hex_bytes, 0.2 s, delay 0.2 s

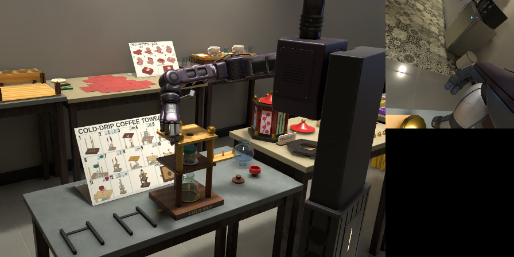R -46 469 1236, 1 100 0, 8 0 -100, 44, tips 13 11 105, 20 67 105, 5 68 105, -9 34 56, -18 33 50. Base. Camera 777, 1 33 94, 100 -3 0

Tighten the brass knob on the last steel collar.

8717347FA800800800716800800800800800800800800800800800800800800800800800800
